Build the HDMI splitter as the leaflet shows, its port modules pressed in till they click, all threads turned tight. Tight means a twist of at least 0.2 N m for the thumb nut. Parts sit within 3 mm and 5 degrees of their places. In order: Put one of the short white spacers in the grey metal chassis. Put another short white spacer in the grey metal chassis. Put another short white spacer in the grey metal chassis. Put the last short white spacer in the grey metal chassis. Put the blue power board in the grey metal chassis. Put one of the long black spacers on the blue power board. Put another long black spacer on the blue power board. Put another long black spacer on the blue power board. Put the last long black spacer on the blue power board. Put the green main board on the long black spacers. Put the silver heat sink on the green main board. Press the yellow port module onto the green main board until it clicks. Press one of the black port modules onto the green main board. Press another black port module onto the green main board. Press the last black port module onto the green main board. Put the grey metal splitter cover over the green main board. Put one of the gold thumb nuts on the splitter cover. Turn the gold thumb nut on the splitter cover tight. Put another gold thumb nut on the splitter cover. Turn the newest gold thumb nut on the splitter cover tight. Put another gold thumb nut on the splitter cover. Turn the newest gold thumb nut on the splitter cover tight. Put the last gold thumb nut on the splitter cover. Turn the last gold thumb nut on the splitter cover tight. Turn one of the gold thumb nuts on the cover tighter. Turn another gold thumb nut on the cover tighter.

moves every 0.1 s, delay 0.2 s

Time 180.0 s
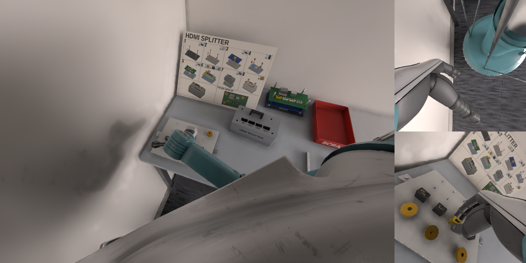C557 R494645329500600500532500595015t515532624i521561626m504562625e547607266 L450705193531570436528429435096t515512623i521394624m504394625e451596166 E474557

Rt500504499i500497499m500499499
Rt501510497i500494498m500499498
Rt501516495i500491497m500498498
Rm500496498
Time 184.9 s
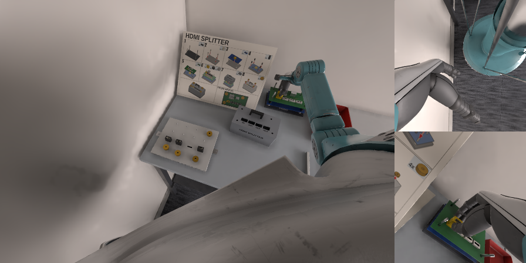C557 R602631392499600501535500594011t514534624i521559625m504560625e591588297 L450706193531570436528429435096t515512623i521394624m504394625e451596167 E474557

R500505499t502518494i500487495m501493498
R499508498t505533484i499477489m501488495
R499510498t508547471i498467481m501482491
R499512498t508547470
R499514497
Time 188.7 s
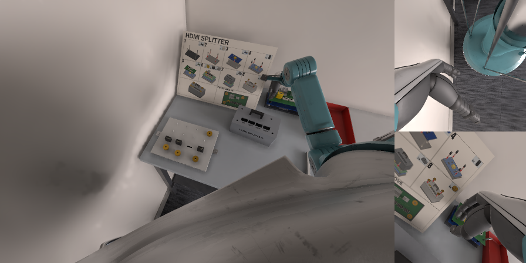C557 R583620378499600501535499594023t515527624i521566625m504566625e590594287 L450705193531570436528429435096t515512623i521394624m504394625e451596166 E474557

R456502469
R456502469
R456503470
R456504470
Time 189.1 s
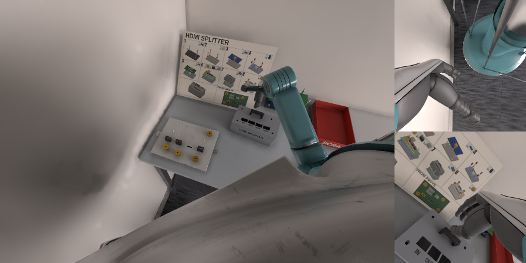C557 R562620364499600501534499594023t515527624i521566625m504566625e583600280 L450705193531570436528429435096t515512623i521394624m504394625e451596166 E474557

R455504470499499500500e481508488
R455505470e481507489
R456506470
R456507470
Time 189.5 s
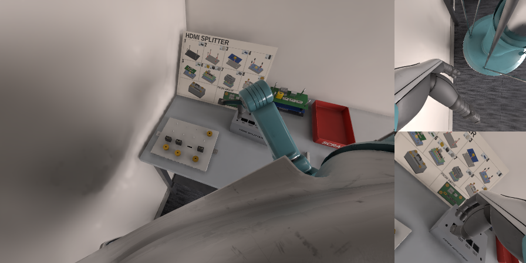C557 R543622351500600501534500594023t515527624i521566625m504566625e575604274 L450705193531570436528429435096t515512623i521394624m504394625e451596166 E474557

R456509470e486503494
R457510470e488502496
R459512471e482503492
R460513473499499500500e478503488
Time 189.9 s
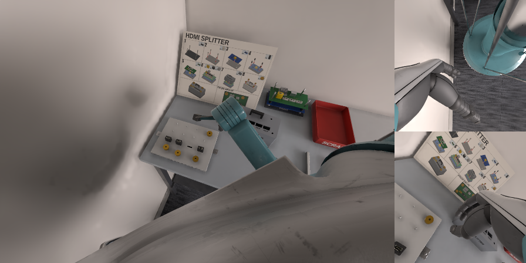C557 R525625338500600501534500594023t515527624i521566625m504566625e567607269 L450705193531570436528429435096t515512623i521394624m504394625e451596166 E474557

R465512476
R473510482
R482508488
R490505493
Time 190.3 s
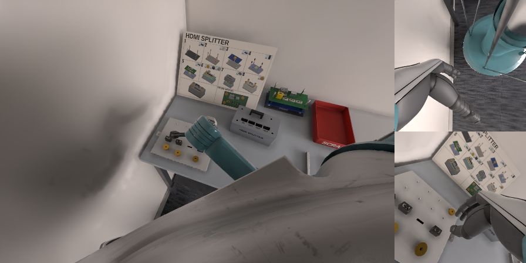C557 R509630327500600500533500594023t515527624i521566625m504566625e559608265 L450705193531570436528429435096t515512623i521394624m504394625e451596166 E474557

hold
hold
hold
R500510501
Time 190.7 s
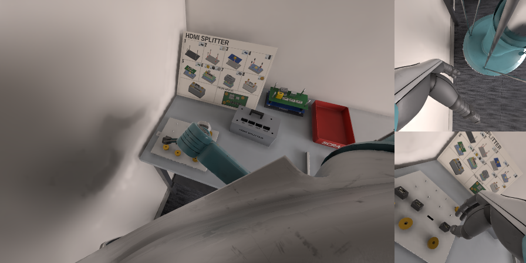C557 R505632325500600500533500594023t515527624i521566625m504566625e555608263 L450705193531570436528429435096t515512623i521394624m504394625e451596166 E474557

R500519501
R500526500
R500527500
R500523500e508500501
